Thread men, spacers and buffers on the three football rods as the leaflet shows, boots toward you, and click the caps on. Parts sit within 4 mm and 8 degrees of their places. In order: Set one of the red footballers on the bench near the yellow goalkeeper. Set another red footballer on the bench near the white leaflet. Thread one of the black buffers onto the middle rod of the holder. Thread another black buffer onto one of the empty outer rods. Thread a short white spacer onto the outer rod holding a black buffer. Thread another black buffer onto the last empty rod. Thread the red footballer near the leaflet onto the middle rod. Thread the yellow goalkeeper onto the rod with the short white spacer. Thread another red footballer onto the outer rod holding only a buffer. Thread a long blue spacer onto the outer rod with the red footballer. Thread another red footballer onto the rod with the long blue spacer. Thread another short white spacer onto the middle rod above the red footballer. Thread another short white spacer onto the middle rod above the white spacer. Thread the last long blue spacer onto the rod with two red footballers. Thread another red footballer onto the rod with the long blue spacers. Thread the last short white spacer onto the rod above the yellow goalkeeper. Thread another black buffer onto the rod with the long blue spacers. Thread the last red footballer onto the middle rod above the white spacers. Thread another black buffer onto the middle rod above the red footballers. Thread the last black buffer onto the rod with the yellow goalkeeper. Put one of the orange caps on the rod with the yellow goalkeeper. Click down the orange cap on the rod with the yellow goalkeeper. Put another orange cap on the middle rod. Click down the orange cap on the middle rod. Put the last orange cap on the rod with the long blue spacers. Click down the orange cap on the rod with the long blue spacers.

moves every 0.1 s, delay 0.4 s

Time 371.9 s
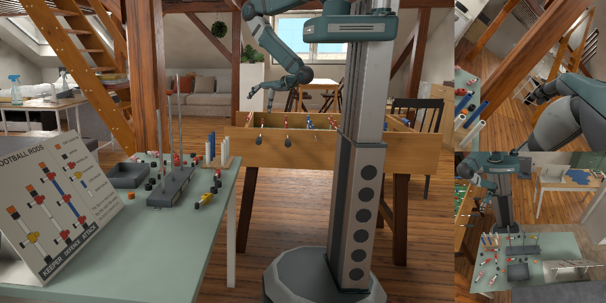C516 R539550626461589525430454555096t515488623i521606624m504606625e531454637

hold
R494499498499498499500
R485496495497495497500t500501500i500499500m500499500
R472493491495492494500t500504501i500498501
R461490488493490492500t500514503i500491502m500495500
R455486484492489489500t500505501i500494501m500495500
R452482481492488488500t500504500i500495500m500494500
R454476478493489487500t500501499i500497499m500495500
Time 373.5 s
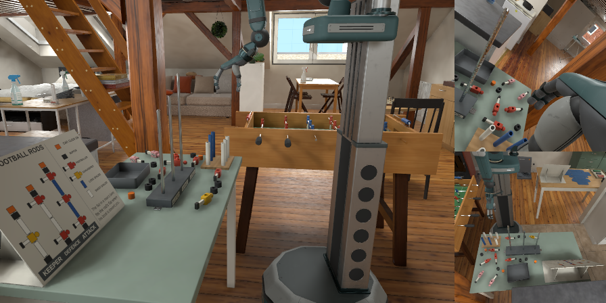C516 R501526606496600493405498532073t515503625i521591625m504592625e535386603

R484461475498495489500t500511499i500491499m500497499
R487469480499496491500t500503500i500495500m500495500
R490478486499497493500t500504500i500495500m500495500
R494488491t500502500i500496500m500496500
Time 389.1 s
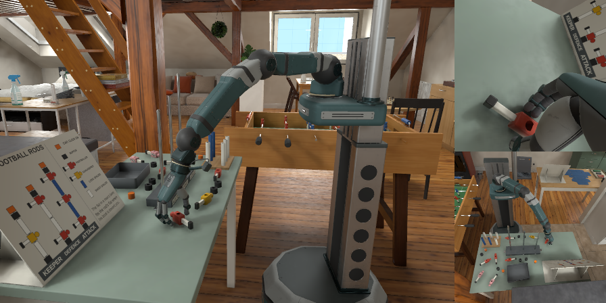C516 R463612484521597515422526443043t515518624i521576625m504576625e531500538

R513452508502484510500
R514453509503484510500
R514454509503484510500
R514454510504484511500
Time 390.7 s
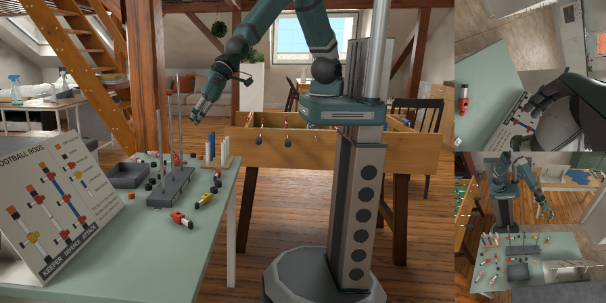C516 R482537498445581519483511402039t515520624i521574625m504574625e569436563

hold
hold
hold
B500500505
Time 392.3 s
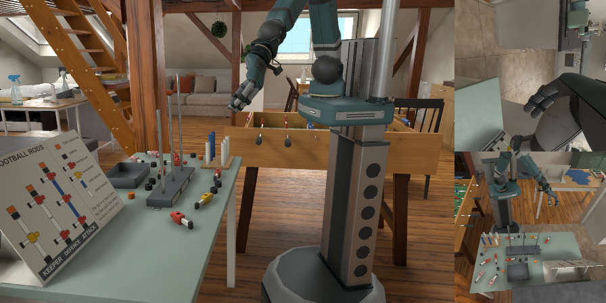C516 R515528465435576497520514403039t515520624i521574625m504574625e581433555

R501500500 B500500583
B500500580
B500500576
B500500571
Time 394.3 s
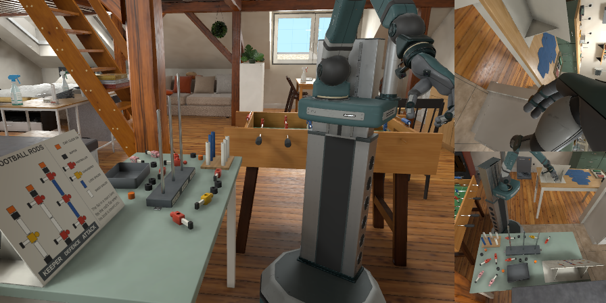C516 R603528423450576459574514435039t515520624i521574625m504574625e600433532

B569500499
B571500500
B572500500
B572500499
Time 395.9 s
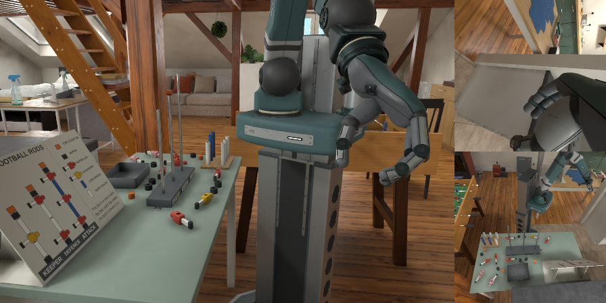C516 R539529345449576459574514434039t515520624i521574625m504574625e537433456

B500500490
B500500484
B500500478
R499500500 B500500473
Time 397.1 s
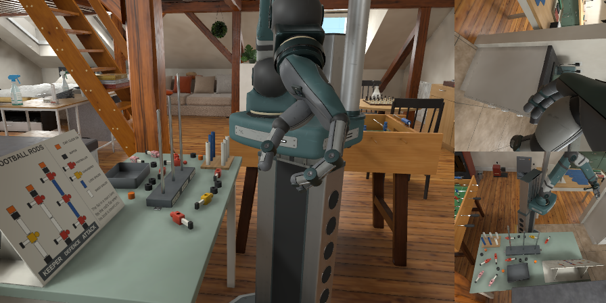C516 R511528346443576468562514423039t515520624i521574625m504574625e528433456

R499499501500500500500 B500500432
B500500428
B500500425
B500500422
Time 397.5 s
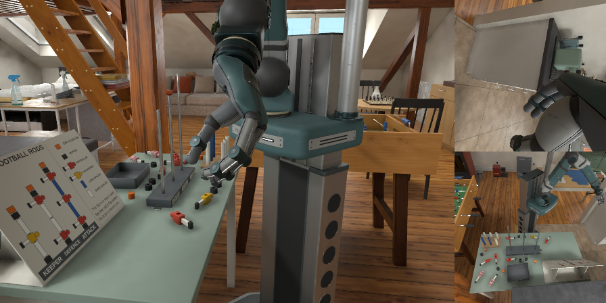C516 R485528353439576478548514414039t515520624i521574625m504574625e520433459

B500500419
B500500417
B500500415
B500500414
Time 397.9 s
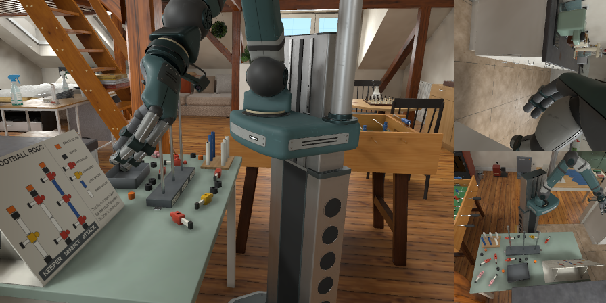C516 R456528369435576492529514405039t515520624i521574625m504574625e512433465

B500500412
R499500501 B500500411
B500500410
B500500410
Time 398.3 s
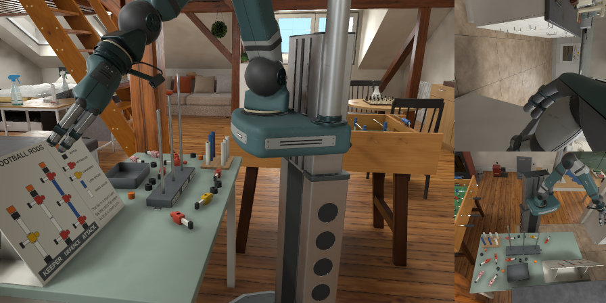C516 R427528394435576507505514401039t515520624i521574625m504574625e505433474

B500500410
B500500411
B500500412
B500500413
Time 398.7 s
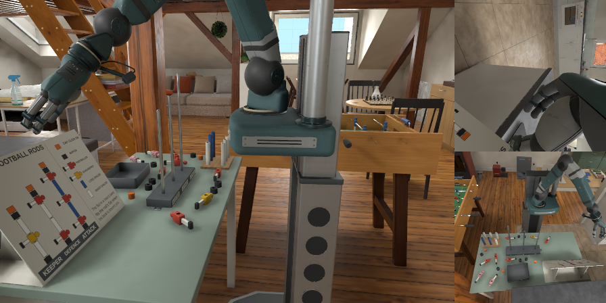C516 R404528428439576524479514403039t515520624i521574625m504574625e500433485

B500500414
B500500416
R500500500 B500500418
B500500420
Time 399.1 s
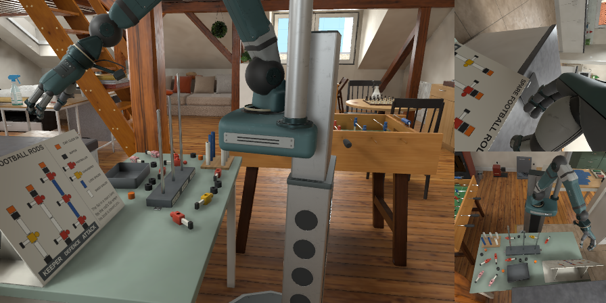C516 R390528466447576539455514412039t515520624i521574625m504574625e497433496

B500500423
B500500427
B500500430
B500500433
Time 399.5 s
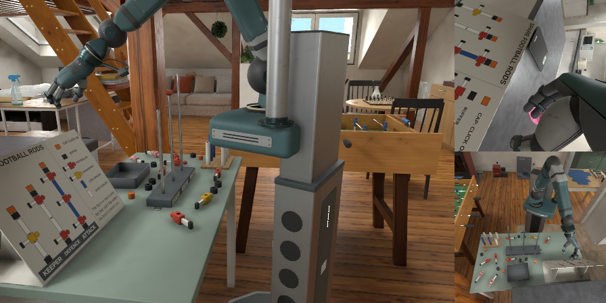C516 R386528504458576550435514425039t515520624i521574625m504574625e498433507

B500500437
B500500442
R500500499 B500500446
B500500451
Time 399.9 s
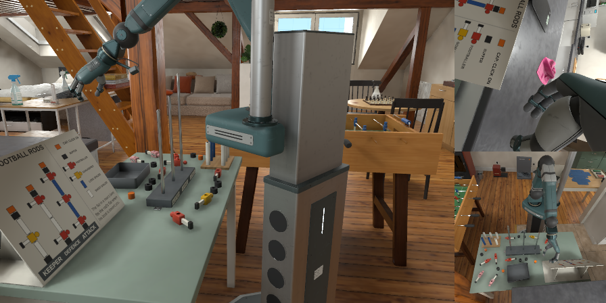C516 R391528537470576558421514441039t515520624i521574625m504574625e501433516

B500500456
B500500461
B500500465
B500500470
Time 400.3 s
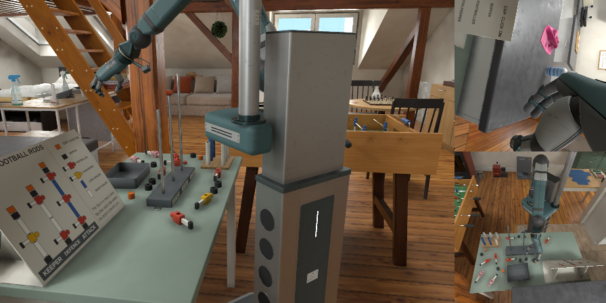C516 R400528562480576562412514454039t515520624i521574625m504574625e504433523

B500500476
B500500482
R500500499 B500500487
B500500492
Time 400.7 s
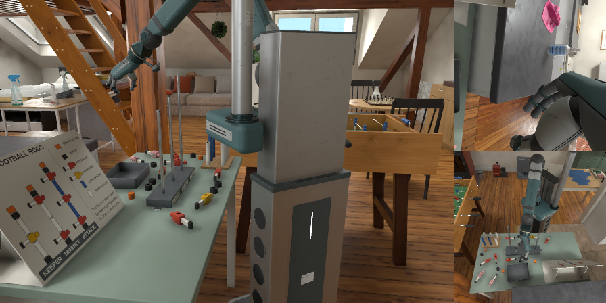C516 R407528577487576564408514465039t515520624i521574625m504574625e507433527

hold
hold
hold
R511497503500501500500
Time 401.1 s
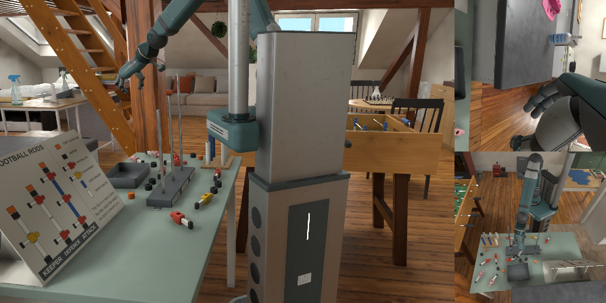C516 R412528584490576564406514469039t515520624i521574625m504574625e508433528

R522495506500503500500
R534493509500505500500
R540494511500506500500
R539499511500506500500
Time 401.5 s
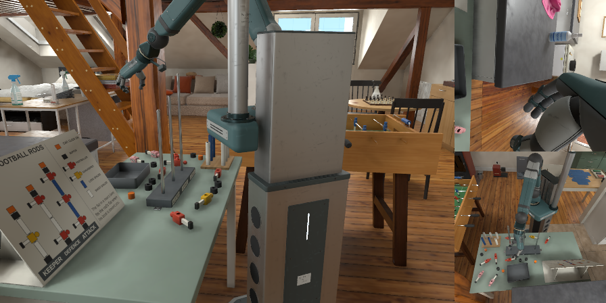C516 R412528584491576564406514470039t515520624i521574625m504574625e509432528

R532506509500505500500
R520515507
R509523504500502500500
R503530503
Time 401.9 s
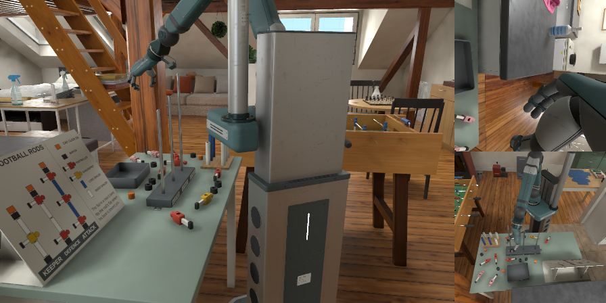C516 R426526587495576565404514476039t515520624i521574625m504574625e519429525

R501533502
R500533501
R500533500
R500534499
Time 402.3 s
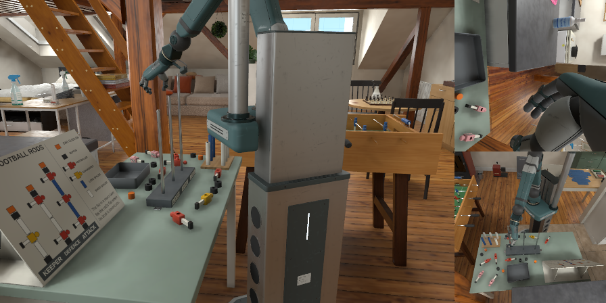C516 R433533589497576565403513480039t515520624i521574625m504574625e517430527

R500534499
R500534500
R500533500
R500533500
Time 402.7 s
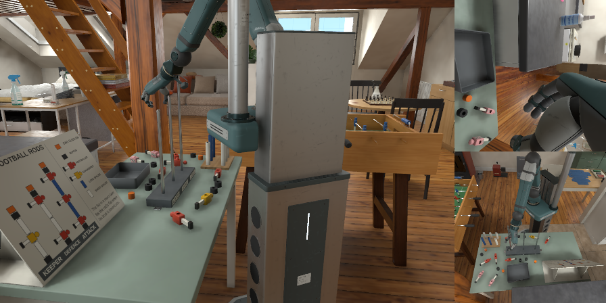C516 R434547590498576565403514481039t515520624i521574625m504574625e508434533

R500534499
R500534499
R500534499
R500533500
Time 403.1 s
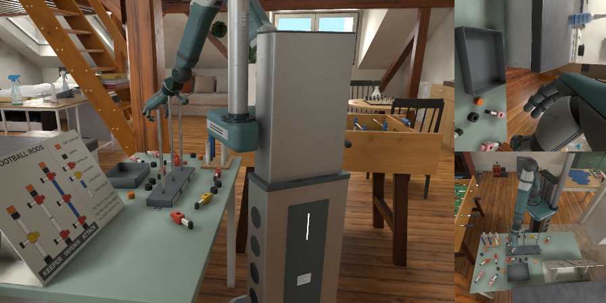C516 R434562590498576565403514481039t515520624i521574625m504574625e498441540

R499533500
R499533500
R500534499
R500533499
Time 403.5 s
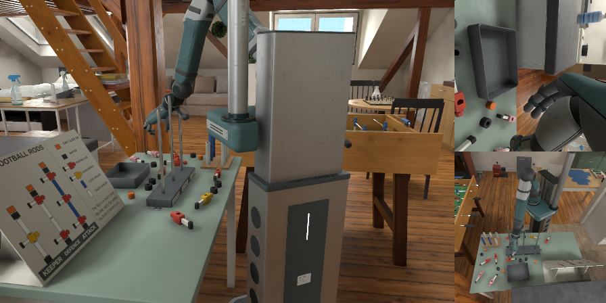C516 R434576590498576565403514481039t515520624i521574625m504574625e489449546

R500533499
R500529500
R500524500
R500513499
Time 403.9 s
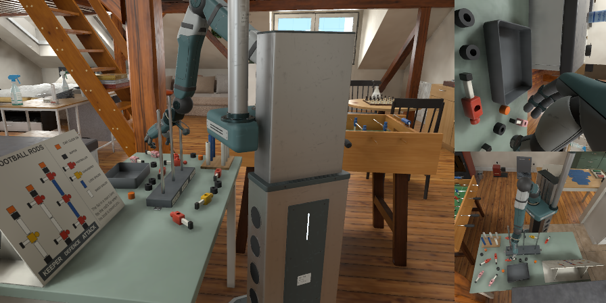C516 R434592590498576565403514481039t515520624i521574625m504574625e481460551

R500504499
hold
R500500500
R500502500
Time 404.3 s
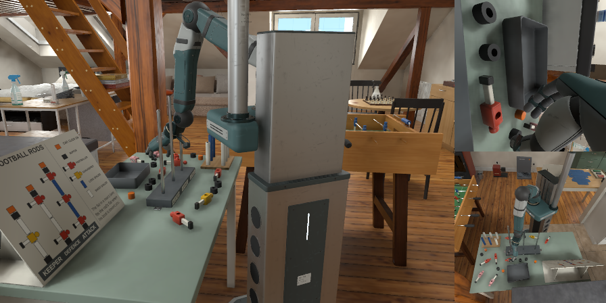C516 R434602590498576565403514481039t515520624i521574625m504574625e477469554

R500509500
R500518500
R500525500500500499500
R501527500t500504500i500495500m500496500
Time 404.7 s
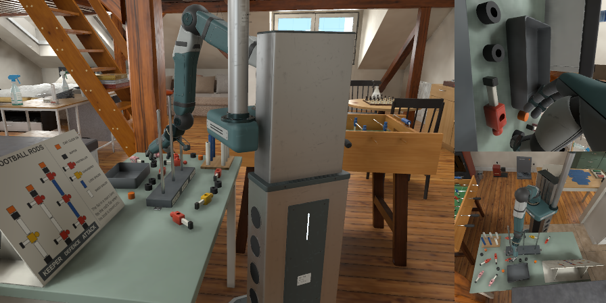C516 R434602590497576565403514480039t515520624i521574625m504574625e476469554

R500523500
R500517500m500496500
R500509499t500503500i500495500m500496500
Rt500503500i500495500m500496500
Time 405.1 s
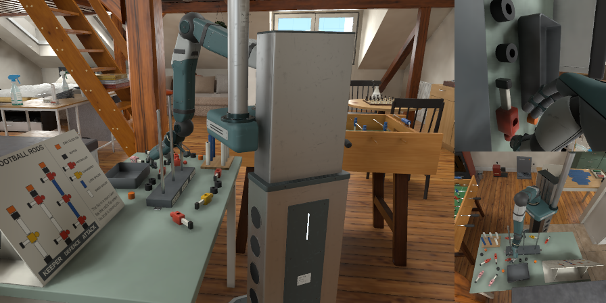C516 R434611590498576565403514480038t515520624i521573625m504574625e473478557

Ri500495500m500496500
Rt500503500i500495500m500496500
Rt500503500i500495500m500496500
Rt500499500i500499500m500496500
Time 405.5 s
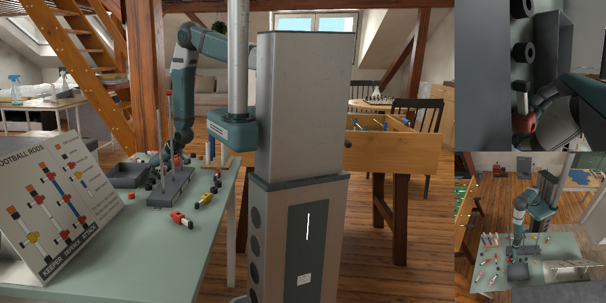C516 R434616590498576565403514480028t515525624i521566625m504568625e471482558

Rm500496500
Rm500496500
Rm500496500
Rm500495500
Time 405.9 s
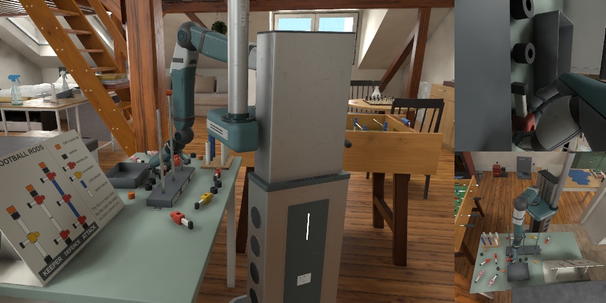C516 R434616590498576565403514480022t515526624i521563626m504563625e471482557

Rm500495500
Rm500495500
Rt500505499i500497499m500500499
Rt500510498i500494498m500500498
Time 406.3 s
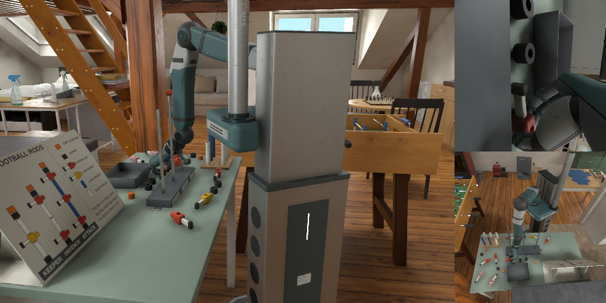C516 R434616590498576565403514480022t515524624i521563626m504559625e471482557

Rt501515497i500491498m500498498
Rm500496498
hold
R500500501i499492497m500494498
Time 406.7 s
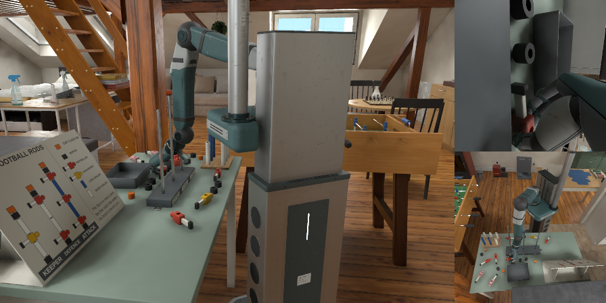C516 R434616590498576565403514480019t515525624i521562625m504558625e471482557

hold
hold
hold
R500488500
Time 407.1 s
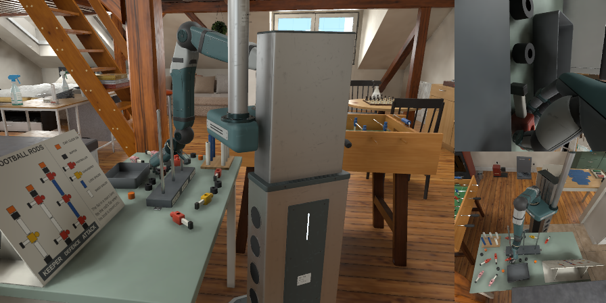C516 R434616590498576565403514480018t515527624i521561625m504558625e471482557

R500477500
R500469500
R501467500
R501466500
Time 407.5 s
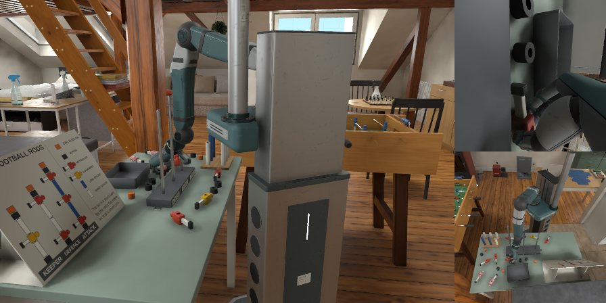C516 R434614590498576565403514480017t515526624i521561625m504557625e472480557

R501466500
R500465501
R500466501
R501466500
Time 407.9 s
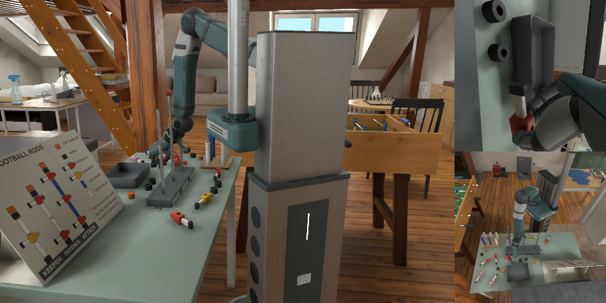C516 R434601590498576565403514480017t515526624i521561625m504557625e477468554

R500466501
R500466501
R500465501
R501465500
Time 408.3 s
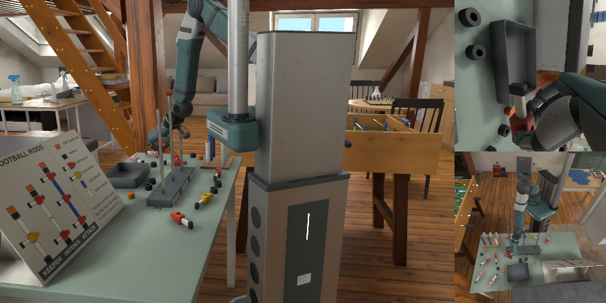C516 R434587590498576565403514480017t515526624i521561625m504557625e484456549

R501466500
R500466501
R500466501
R501466501
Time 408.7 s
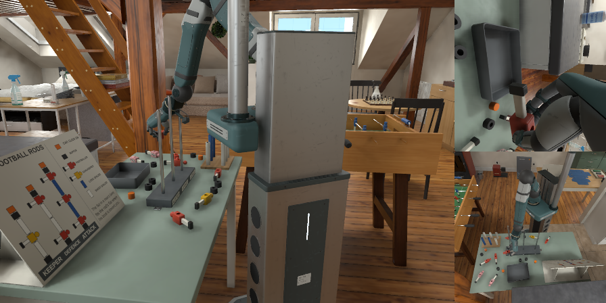C516 R434572590498576565403514480017t515526624i521561625m504557625e493446543

R501466500
R500466501
R500466501
R500466501
